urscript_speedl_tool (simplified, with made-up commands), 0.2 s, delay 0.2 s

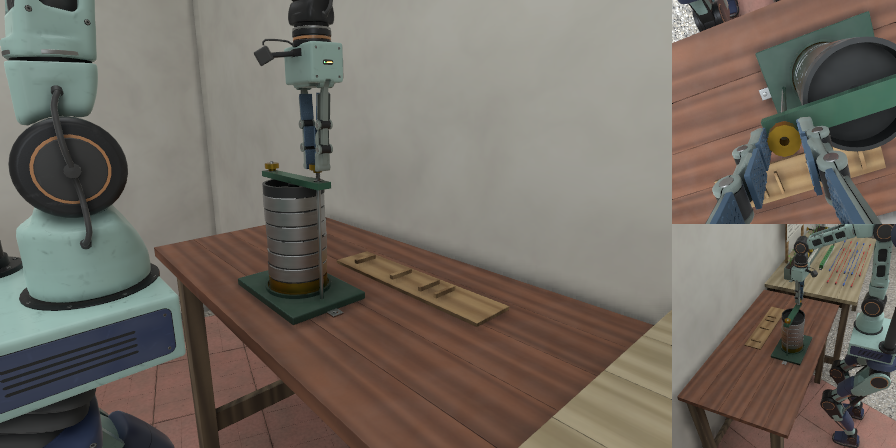R -36 87 735, 0 100 0, -54 0 84, 28. Base. Camera 373, -1 27 96, 100 2 0

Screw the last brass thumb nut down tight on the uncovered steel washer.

speedl(in_tool([0.000, 0.000, 0.006, 0.00, 0.00, 0.00]), a=5)
rq_move(252)
set_base([0.000, 0.000, 0.00])
